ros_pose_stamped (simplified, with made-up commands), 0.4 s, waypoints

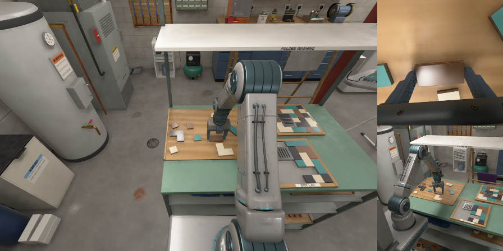R 579 8 26, 0 0 -100, 3 -100 0, 78. Base. Camera 4 151 717, 69 1 -72, 2 -100 0
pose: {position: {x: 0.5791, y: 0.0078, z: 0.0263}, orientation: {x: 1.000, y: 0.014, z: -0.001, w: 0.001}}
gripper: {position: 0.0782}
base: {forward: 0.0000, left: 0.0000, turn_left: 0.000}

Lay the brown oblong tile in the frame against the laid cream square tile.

pose: {position: {x: 0.5791, y: 0.0079, z: 0.0321}, orientation: {x: 1.000, y: 0.016, z: -0.001, w: 0.001}}
gripper: {position: 0.0680}
base: {forward: 0.0002, left: 0.0000, turn_left: 0.000}
